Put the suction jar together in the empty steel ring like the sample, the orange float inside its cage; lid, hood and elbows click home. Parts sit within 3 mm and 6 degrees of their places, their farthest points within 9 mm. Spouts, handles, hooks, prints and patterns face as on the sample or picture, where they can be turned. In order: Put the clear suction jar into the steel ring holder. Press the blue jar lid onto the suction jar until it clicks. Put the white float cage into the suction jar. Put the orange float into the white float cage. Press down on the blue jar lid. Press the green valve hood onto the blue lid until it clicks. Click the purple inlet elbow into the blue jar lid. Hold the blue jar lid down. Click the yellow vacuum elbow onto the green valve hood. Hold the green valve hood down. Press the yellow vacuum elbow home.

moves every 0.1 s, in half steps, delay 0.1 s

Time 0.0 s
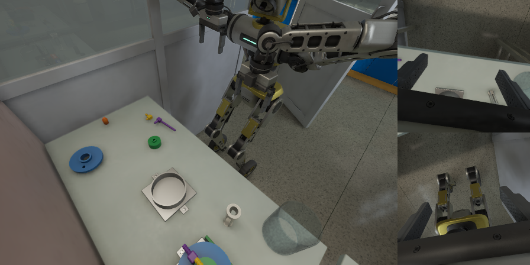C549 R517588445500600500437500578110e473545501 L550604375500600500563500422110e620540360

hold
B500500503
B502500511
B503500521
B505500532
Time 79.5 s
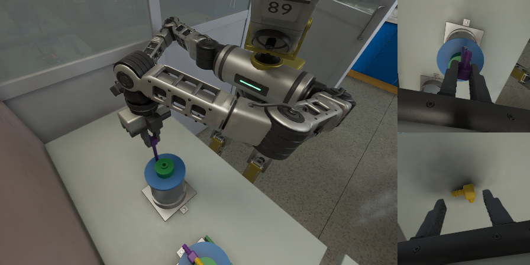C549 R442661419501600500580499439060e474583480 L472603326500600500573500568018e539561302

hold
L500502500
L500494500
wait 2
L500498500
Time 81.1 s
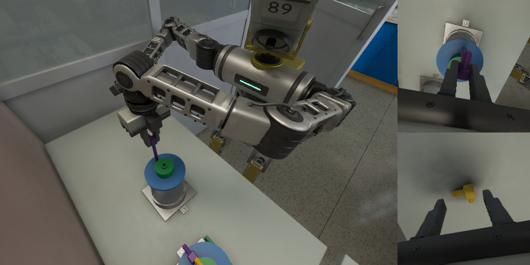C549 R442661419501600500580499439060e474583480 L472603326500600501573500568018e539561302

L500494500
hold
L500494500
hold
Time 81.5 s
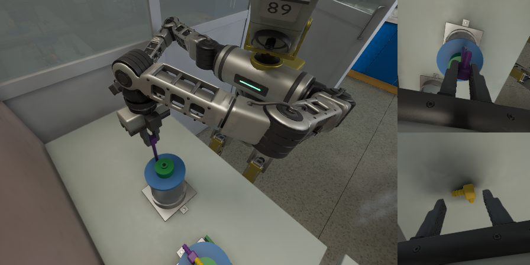C549 R442661419501600500580499439060e474583480 L472602326500600500573500568018e539561303

hold
L503502501500506500500
L506506504500512500500
L505510502
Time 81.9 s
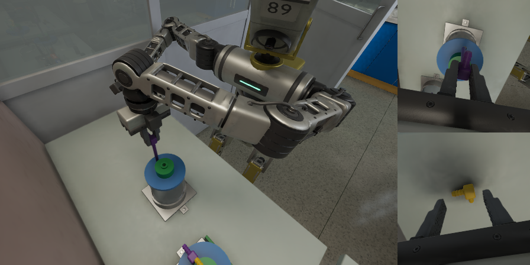C549 R442661419501600500580499439060e474583480 L473602327500600500576500565018e539561302

L503512501
L500508500
hold
hold
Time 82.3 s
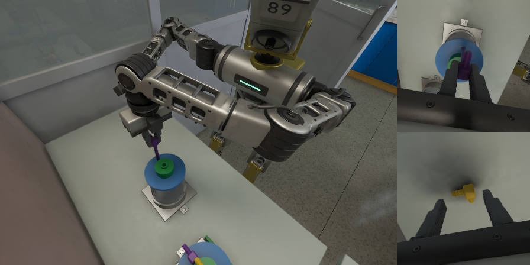C549 R442661419501600500580499439060e474583480 L473604327500600501577499564018e540562301

L500534500
L500568500
L499582498
L500574500
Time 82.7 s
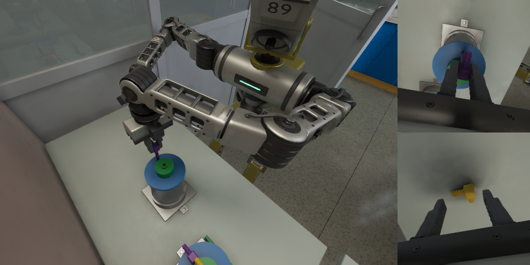C549 R442661419501600500580499439060e474583480 L473615327500600501577499564018e539568299

L500560500
L500548500
L500532500
L500522500
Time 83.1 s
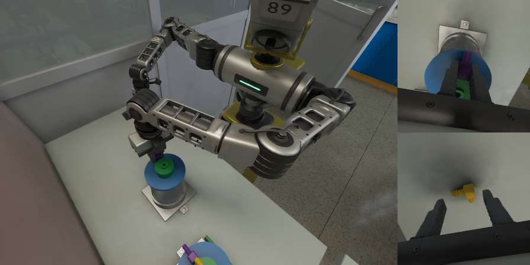C549 R442661419501600500580499439060e474583480 L473626327500600501577499564018e539573298

L500520500
L500524500
L500536500
L499546498
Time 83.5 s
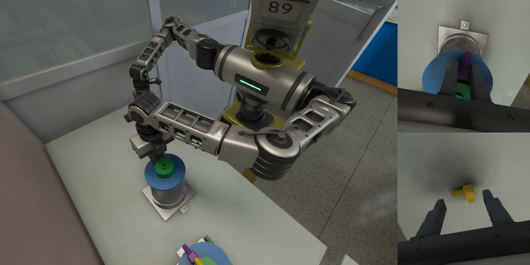C549 R442660420500600500580500439060e473583480 L473628327499600500577500564019e539574298

L501540497
L501536497
L499520498
L499504498
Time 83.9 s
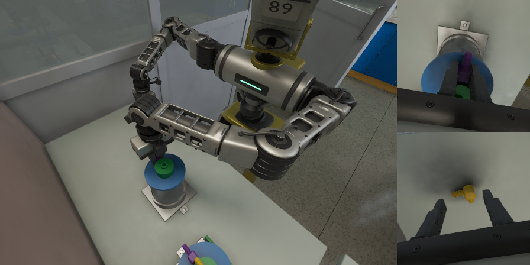C549 R442661420500600500580500439060e473583480 L473628327500600500577500564018e539574298

L499500498
hold
hold
hold
L499500498499496498500
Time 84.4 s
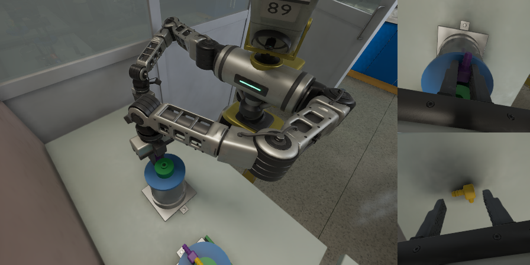C549 R442661419501600500580499439060e474583481 L473628327500600501577500564018e539574298

L498500496499494498500
L498500496499492498500
L498500496499490498500
hold
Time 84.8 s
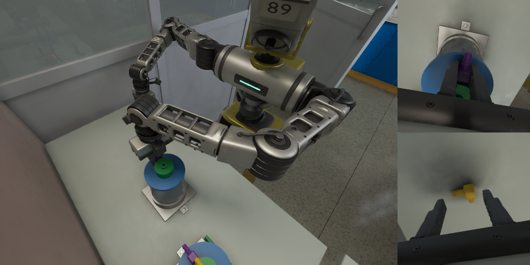C549 R442661419501600500580499439060e474583480 L472628327500600501574500568018e539574298

hold
hold
L502498499499500498516
hold
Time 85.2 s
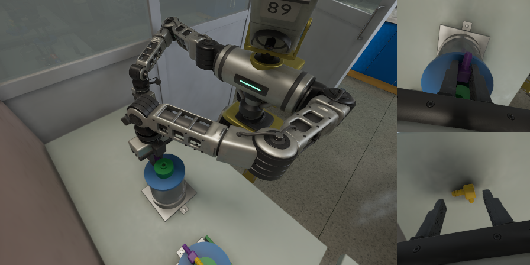C549 R442661419501600500580499439060e474583480 L472628326500600500573500569027e539574298

hold
hold
R500514500 L498488501
R498540501 L498464501
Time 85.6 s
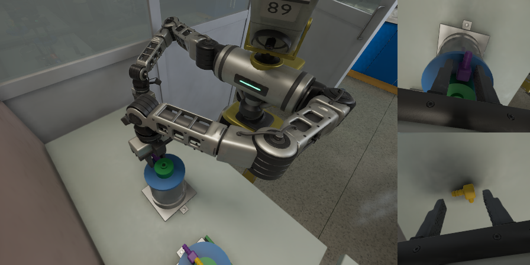C549 R442662419501600500580499439060e473583480 L472627326501600500573499569034e539574299

R498550501 L498460501
R500540500 L500478500
R500522500
R500510500 L500500500
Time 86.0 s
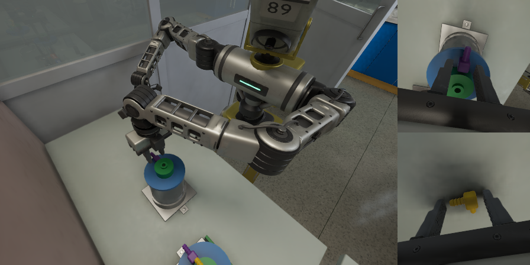C549 R442670419501600500580499439060e470583478 L472622326501600500573499569034e539571299

hold
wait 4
R500498500
hold
hold
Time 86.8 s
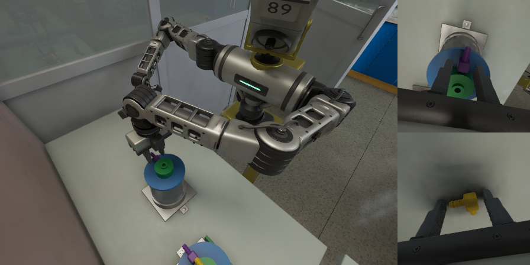C549 R442670419501600500580500439060e470583478 L472622326501600500573499569034e539571299

hold
R500500500500500500460
R500500500500500500460
R500500500500500500460
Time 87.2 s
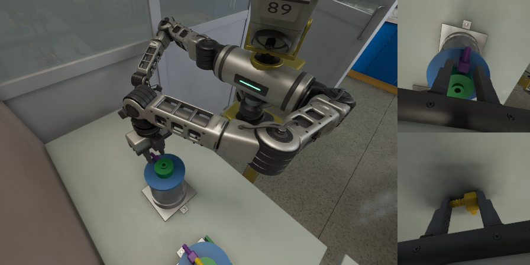C549 R442670419501600500580499439041e470583478 L472622326501600500573499569034e539571299

hold
R500490500 L506492504500508504500
R500474500 L518480514502520510500
R506456493500506496500 L528466522503534516500
R515446480499516487500e507508506 L537458527501544522500
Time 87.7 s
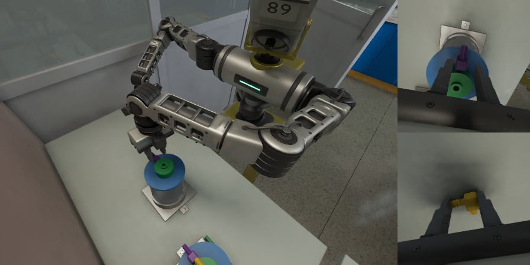C549 R442666419501600500579499439041e471583479 L474619328496600501579503561034e543569295

R530440460496526478500 L541452532501550526500
R546434437495532469500 L544450533499552527500
R557434423497536466500 L544450533497552526500
R559436418500536462500 L544450533494550525500
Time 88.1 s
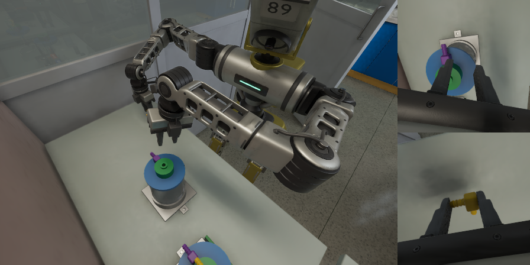C549 R449653409518598495564485425041e467584476 L483608335478597506594520528034e553566287

R560440417502536462500 L542450533492550526500
R560440415503536463500 L542450533489550527500
R560438417506536462500 L534464530488544526500
R560438417508536461500 L517490527490536522500
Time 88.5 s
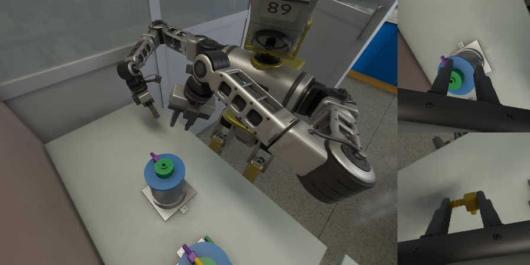C549 R462640391541590489536473411041e456583465 L492598342461592510591540491034e560564282

R558438416510534460500 L505506520493526514500
R558436416512532459500 L500506509496512506500
R558436416514530458500e464484437 Le500498500
R559436418515528460500
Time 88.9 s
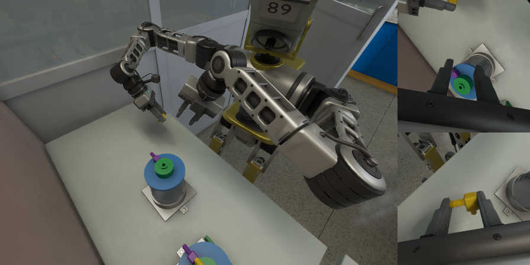C549 R475626373563576483505475403041e447581452 L494598345455588513585547476034e561565282

R559434418516528459500
R559434418518526458500
R552440423519522460500
R542450434517516466500
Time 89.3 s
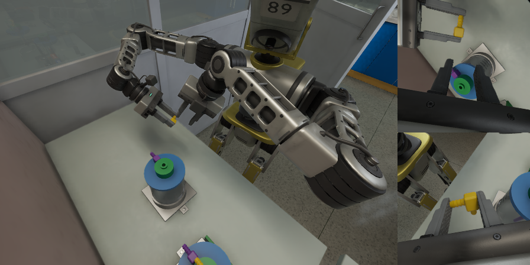C549 R487612355579557478480490402041e441578438 L494598345455588513585547476034e561565282

R528464456511512477500
R513484481
R503496496501502497500 L501500502
hold
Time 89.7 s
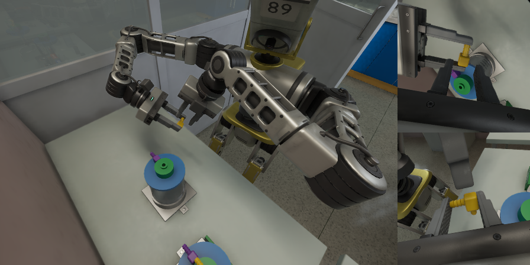C549 R492606347585547476473500404041e440578432 L494598345455588513585547476034e561565282

hold
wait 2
R501502502
hold
hold
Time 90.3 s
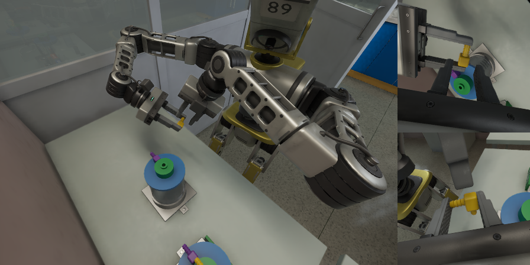C549 R492606347585547476473500404041e440578433 L494598345455588513585547476034e561565282

hold
L492518502
L485534505
L481538507502500499500
L484532503
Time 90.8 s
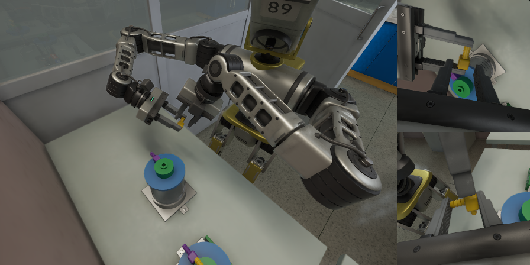C549 R492606347585547476473500404041e440578433 L492602346455588513585547476034e559568282

L488524503
L492516502
L496508502
L498502501
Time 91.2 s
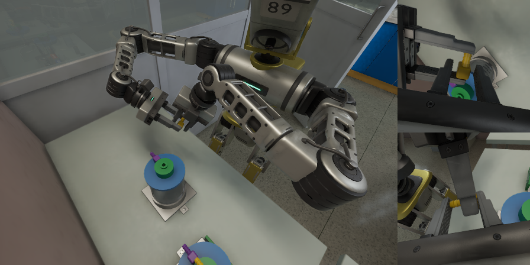C549 R492606347585547476473500404041e440578433 L489607347455589513585546476034e558570282

hold
L500500500
L500500500500500500466
hold
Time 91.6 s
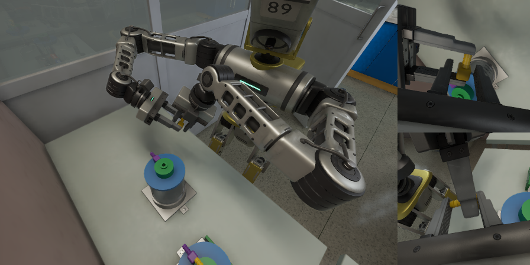C549 R492606347585547476473500404041e440578433 L489607347455589513585546476019e557570283

hold
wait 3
R500500500500500500517
hold
hold
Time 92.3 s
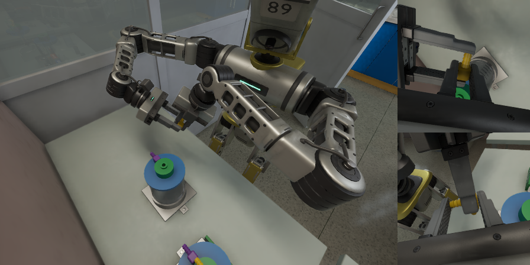C549 R492606347585547476473500404058e440578433 L489607347455588513585547476018e557570283

hold
R486494504 L505504497
R465482510 L517510494
R449476519 L525516488503494496500
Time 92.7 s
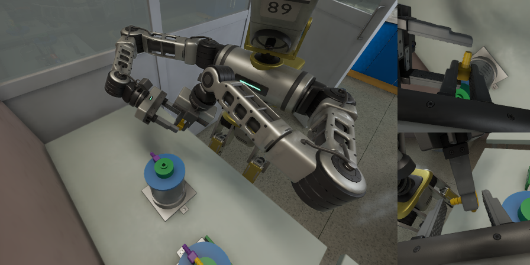C549 R489604349585547476473501404058e440578434 L491608346455588513585547476018e559570282

R444482531 L528518480506482489500
R445494539 L514514469509468481500
R449504546 L490504456510458473500
R460506538 L471494447511452471500
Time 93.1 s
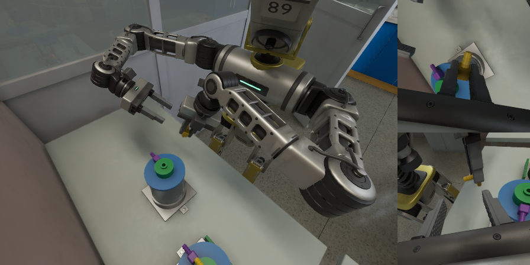C549 R477602356585547476473500404058e442578441 L493611339464593510593536498018e560571281

R481504520 L462490447509450472500
L462488447508450474500
L463488449506450475500
L463490449502448475500
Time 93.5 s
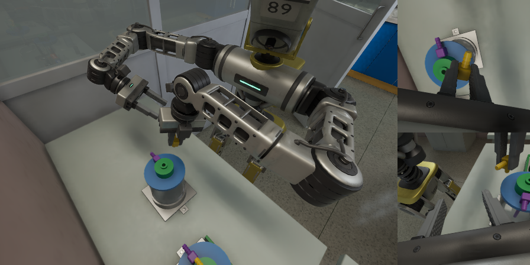C549 R475603359585547476473500404058e443579443 L485608328482598506593515535018e554567285

L463494449499448474500
L469506457498452477500
L480524472496460482500
L491526486497472488500
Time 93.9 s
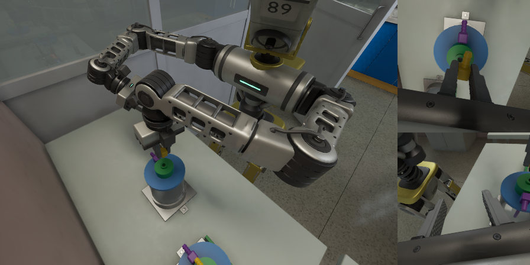C549 R475603359585547476473500404058e443579443 L479610320498600501576501565018e546566292

L497514495
hold
hold
L502516499500498500500
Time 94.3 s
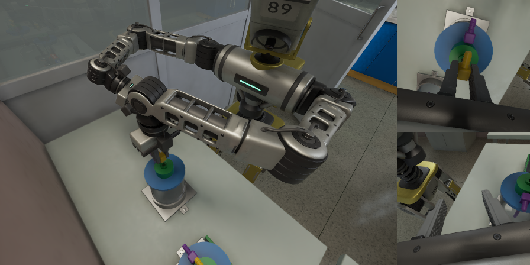C549 R475603359585547476473500404058e443579443 L478612319500600500573500569018e546566293

L502530499501496502500
L502530499
L500520500
L500514500
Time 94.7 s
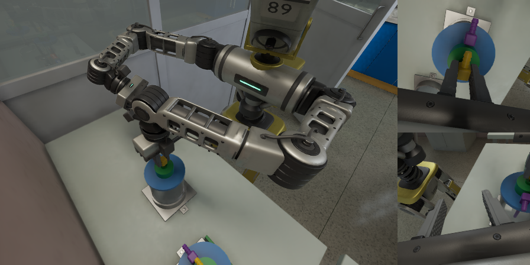C549 R475603359585547476473500404058e443579443 L479617319499600501571500570018e546569292

L500514500
L500518500
L500524500
L500536500
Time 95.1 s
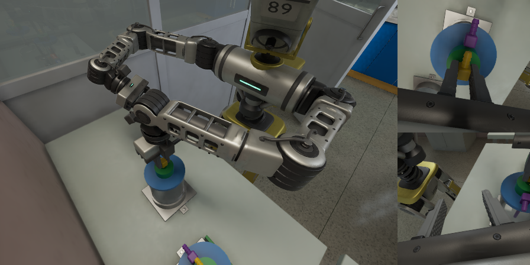C549 R475603359585547476473500404058e443579443 L479619319499600500571501570018e546570291

L500544500
L500540500
L500534500
L500520500
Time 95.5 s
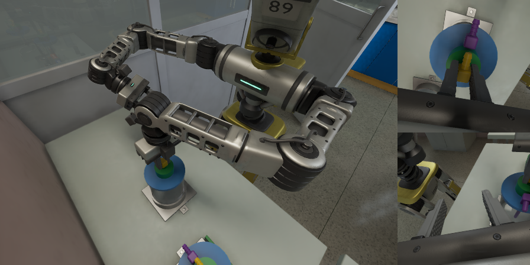C549 R475603359585547476473500404058e443579443 L479620319498600501571501570018e546571291

L500506500
L500502500499500498500
hold
hold
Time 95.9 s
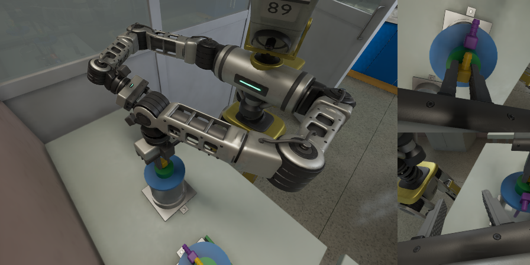C549 R475603359585547476473500404058e443579443 L479620319499600501571500570018e546571291

hold
L500500500
L500496500
L501496497499502498500
L501496497499504498500
L502500499
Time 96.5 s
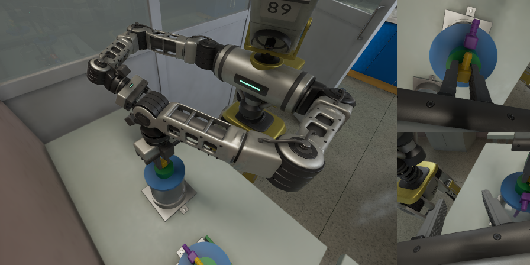C549 R475603359585547476473500404058e443579443 L479620319500600501572500569018e546571291

R500500500
L500502500
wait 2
L499498498
L499496498
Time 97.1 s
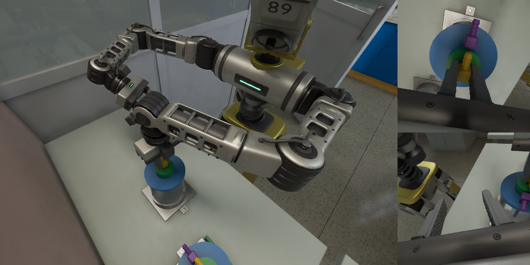C549 R475603359585547476473500404058e443579443 L479620319500600501573500569018e546571291

L499498498
L500502500
hold
hold
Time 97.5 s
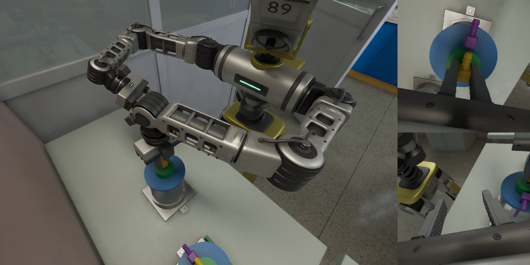C549 R475603359585547476473500404058e443579443 L479620319500600501573500569018e546571291

hold
L499502498500498500524
hold
hold
hold
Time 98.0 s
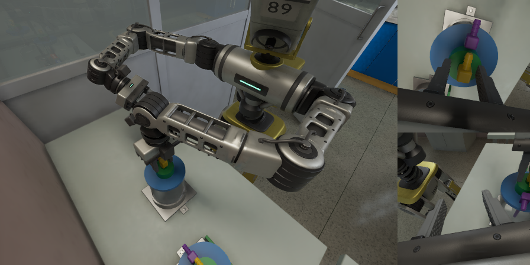C549 R475603359585547476473500404058e443579443 L479620318499600501572500569042e546571291

L501486502
L501462502
L502438499
L504426498
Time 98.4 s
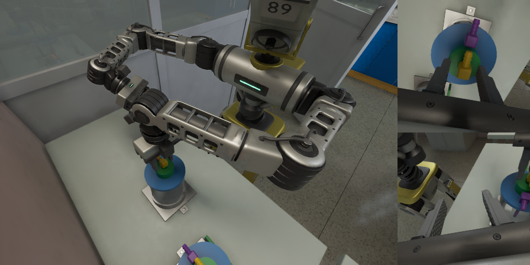C549 R475603359585547476473500404058e443579443 L479615319500600501572500569042e546567292

L507428497
L510438493
L509458491
L505482496
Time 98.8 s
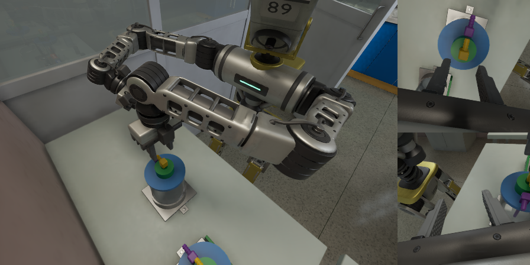C549 R475603359585547476473500404058e443579443 L480601317499600501572500569042e547561293

hold
hold
hold
L492532506498502501500
L487566510
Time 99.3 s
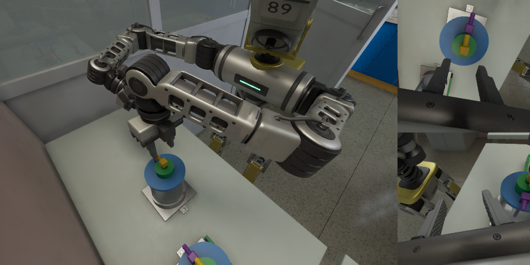C549 R475603359585547476473500404058e443579443 L481600317499600500572500569042e547562293

L491580509499500498500
L496576502
L498556501
L500534500
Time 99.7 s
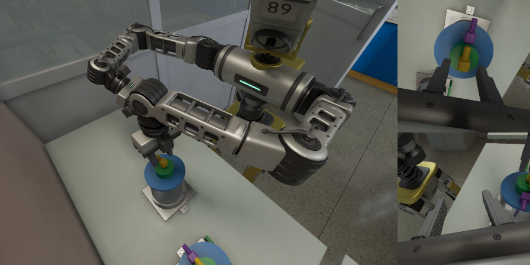C549 R475603359585547476473500404058e443579443 L479616319500600500572500569042e546569292

hold
L500504500
hold
hold
L500500500500500500460
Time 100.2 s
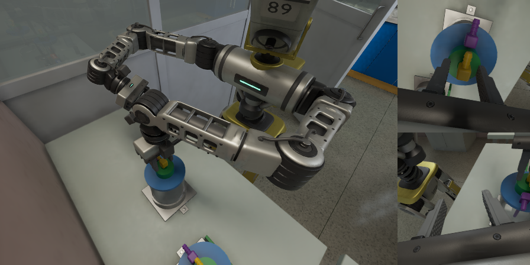C549 R475603359585547476473500404058e443579443 L479619319500600500572500569042e546570292

L500500500500500500460
L500500500500500500460
L500500500500500500481
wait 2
L500498500
L500496500500498500500
hold
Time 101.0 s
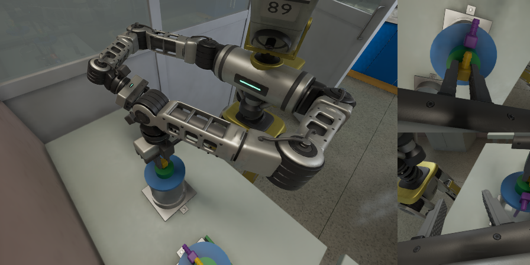C549 R475603359585547476473500404058e443579443 L479619319500600500572500569018e546570292

L500500500500498500500
hold
hold
hold
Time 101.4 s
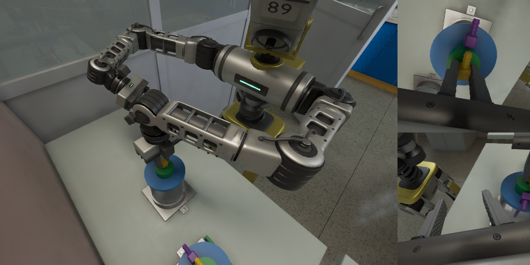C549 R475603359585547476473500404058e443579443 L479619319500600500571500570018e546570292

L500500500500500500524
hold
hold
hold
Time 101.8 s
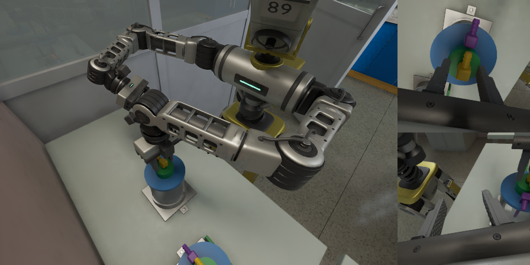C549 R475603359585547476473500404058e443579443 L479619319500600500571500570042e546570292

L500488500
L500464500
L502440499
L504426498
